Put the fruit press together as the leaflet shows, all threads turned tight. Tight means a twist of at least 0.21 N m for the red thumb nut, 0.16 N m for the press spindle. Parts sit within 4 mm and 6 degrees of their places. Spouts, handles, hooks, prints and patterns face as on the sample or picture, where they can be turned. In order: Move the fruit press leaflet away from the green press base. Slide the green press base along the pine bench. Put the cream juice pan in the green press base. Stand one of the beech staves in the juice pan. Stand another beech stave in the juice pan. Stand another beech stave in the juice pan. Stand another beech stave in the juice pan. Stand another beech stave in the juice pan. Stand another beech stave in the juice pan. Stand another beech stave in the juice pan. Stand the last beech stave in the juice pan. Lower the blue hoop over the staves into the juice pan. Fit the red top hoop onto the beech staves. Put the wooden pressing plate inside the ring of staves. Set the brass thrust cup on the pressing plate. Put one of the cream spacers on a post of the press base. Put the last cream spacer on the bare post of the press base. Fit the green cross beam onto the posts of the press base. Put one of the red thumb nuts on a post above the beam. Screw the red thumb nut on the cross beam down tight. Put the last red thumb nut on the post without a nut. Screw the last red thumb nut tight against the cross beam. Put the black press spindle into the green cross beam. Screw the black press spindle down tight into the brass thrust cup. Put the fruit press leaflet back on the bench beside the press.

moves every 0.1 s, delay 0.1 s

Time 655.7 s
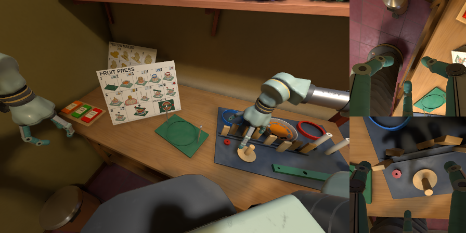C547 R566618341495600505561507421142t500418647i571541647m429541646e625551295 L389593306500600500449500586060t500538647i533481647m467481646e359547244 E480546

E385500
E419500
hold
hold
hold
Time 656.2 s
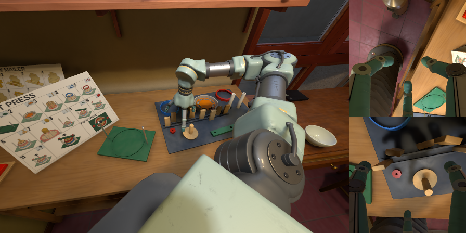C547 R503618360493600502591507459142t500418647i571541647m429541646e577551348 L364593246500600500414500552060t500538647i533481647m467481646e367547177 E452546

hold
hold
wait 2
R502492501
R505486504500501500500
R511477512500504500500
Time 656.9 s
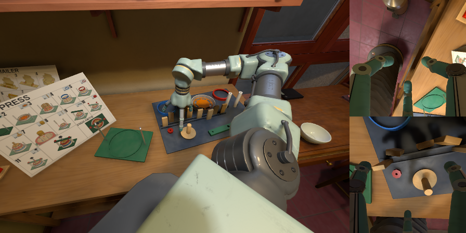C547 R502617360493600502591507460142t500418647i571541647m429541646e575551349 L364593244500600500414500551060t500538647i533481647m467481646e368547175 E451546

R518474520499506499500
R527476531499509499500
R534484539499511498500
R537491542499512498500
R536496542499512498500
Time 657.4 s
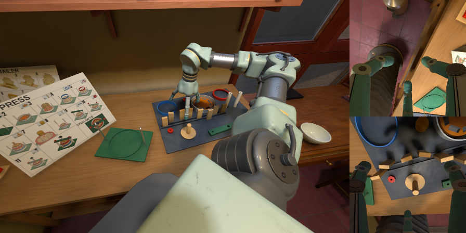C547 R511609372494600502586506450142t500418647i571541647m429541646e580552346 L364593244500600500414500551060t500538647i533481647m467481646e368547175 E451546

R537499543499512498500
R540501546500513498500
R542506549500513498500
R541510548500513498500
R536513543500512498500
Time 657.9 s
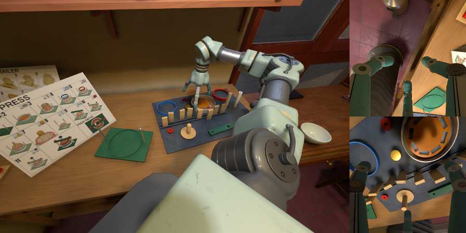C547 R528610391497600500576503435142t500418647i571541647m429541646e583553344 L364593244500600500414500551060t500538647i533481647m467481646e368547175 E451546

R531515536500510498500
R528518533500509498500
R527522531501509498500
R522530526501508498500e482498511
R516536518501506499500e482500510
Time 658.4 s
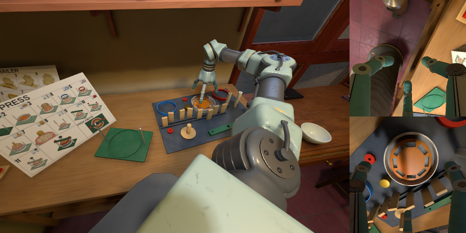C547 R541618407499600500565500424142t500418647i571541647m429541646e579553347 L364593244500600500414500551060t500538647i533481647m467481646e368547175 E451546

R508534509
R504526503
R501514499
hold
hold
